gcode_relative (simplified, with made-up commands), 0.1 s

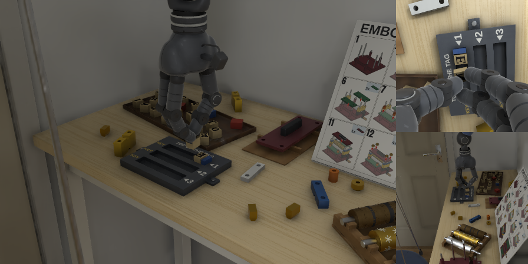R 563 -125 72, 0 1 -100, -83 56 1, 0, tips 0 -10 175, 15 12 178, -15 3 176. Base. Camera -155 -378 423, 86 28 -43, 31 -95 -2

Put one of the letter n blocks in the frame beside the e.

G91 G1 X0.1 Y-1.4 Z-3.5 A0.4 B-0.2 C-1.3 S0.0
